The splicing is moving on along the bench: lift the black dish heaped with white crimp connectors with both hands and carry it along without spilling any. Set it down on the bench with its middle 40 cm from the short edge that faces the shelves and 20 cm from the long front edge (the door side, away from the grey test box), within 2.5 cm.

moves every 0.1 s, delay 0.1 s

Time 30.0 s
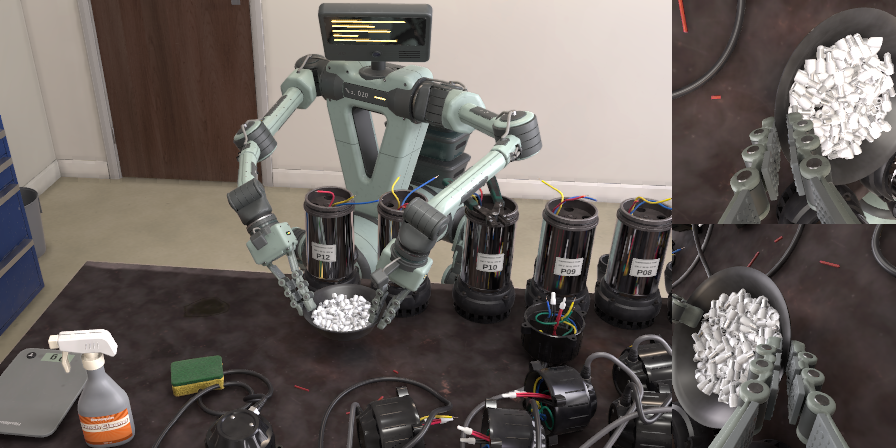C530 R477704533546572448420559510006e446666650 L513703520471594516417467545008e584636574

R468497506 L469504503499501497500
R468498507 L469504504
R468498508499501499500 L469504506
R469497509 L470504506498501498500e475496499
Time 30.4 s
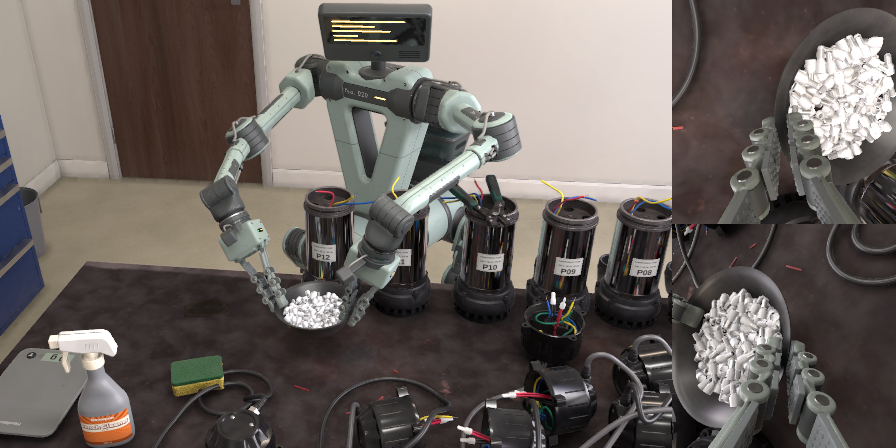C530 R463704535546572448420559512006e441666652 L499703521472594517417467546008e573636573

R469498510 L470504507
R469498510500500498500 L470504508
R469498512500501498500 L470504509
R470498513 L471504510499501498500
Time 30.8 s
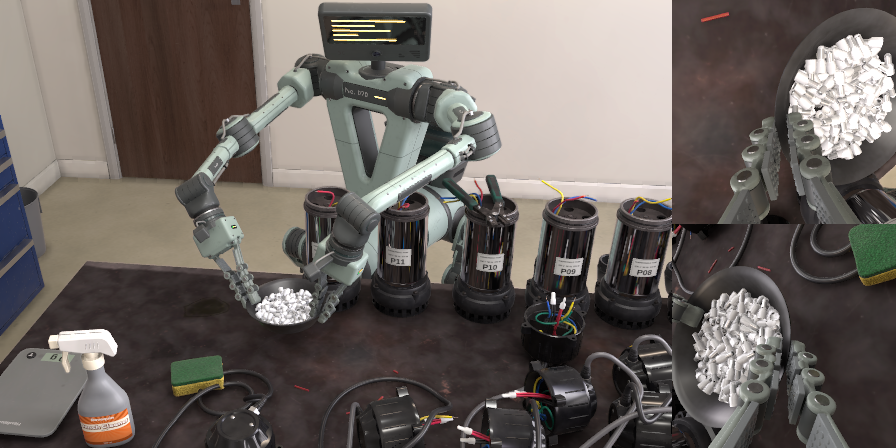C530 R449704539545572447420559512006e435665656 L485703525471594517418467547008e563635573

R470498514 L471504511
R470498514 L471504511
R471498515499500498500 L471504512498501498500
R471498516499501498500 L472504513
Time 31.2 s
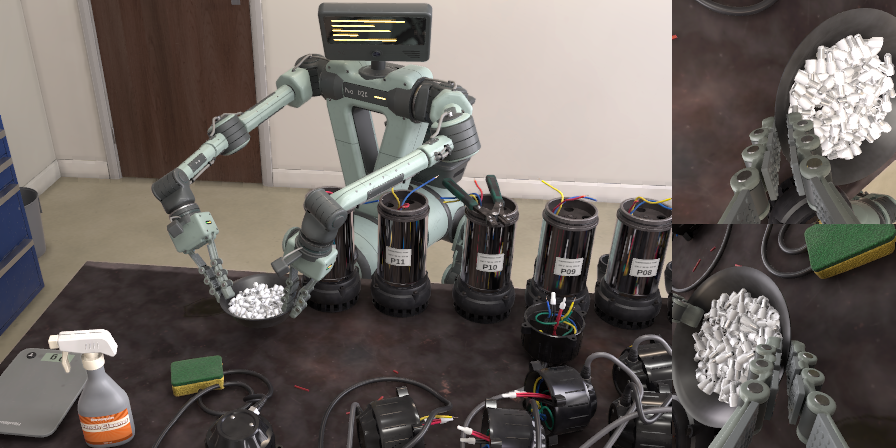C530 R436704544544572447420559513006e429666660 L471703530472594517419467548008e553636573

R472498517 L473504514
R473499517500500498500 L474505515
R475503517500500498500 L476509514499500498500
R478507515 L479513512499501498500
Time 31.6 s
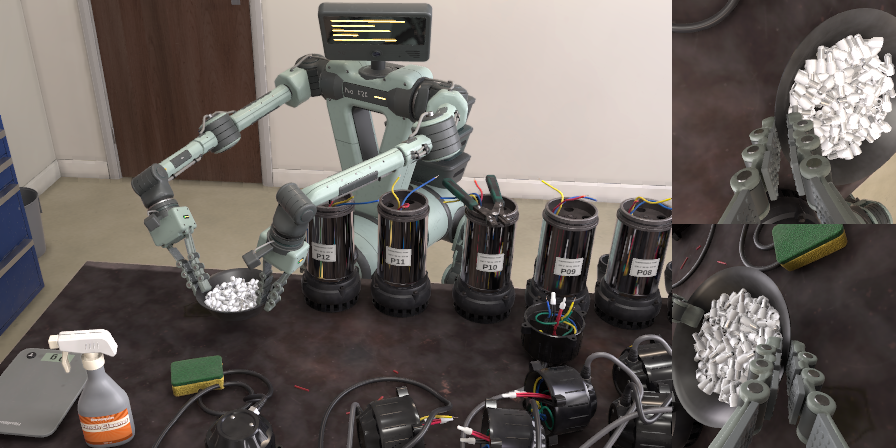C530 R424705551543572446420559514006e423667666 L459704536472594517419467549008e544636575

R484512512 L485518509
R489515509500500498500 L490521506
R494514505 L496521503
R498512503 L499519501
